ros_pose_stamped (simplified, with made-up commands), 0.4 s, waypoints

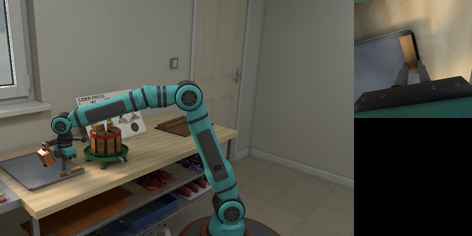R 524 604 32, 0 0 -100, -100 -9 0, 24. Base. Camera -733 1117 671, 70 -66 -28, -68 -74 4
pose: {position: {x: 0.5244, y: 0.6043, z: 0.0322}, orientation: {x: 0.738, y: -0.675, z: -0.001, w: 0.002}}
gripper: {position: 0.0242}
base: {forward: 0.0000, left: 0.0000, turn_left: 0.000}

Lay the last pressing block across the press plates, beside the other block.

pose: {position: {x: 0.5236, y: 0.6029, z: 0.0499}, orientation: {x: 0.738, y: -0.675, z: -0.001, w: 0.002}}
gripper: {position: 0.0009}
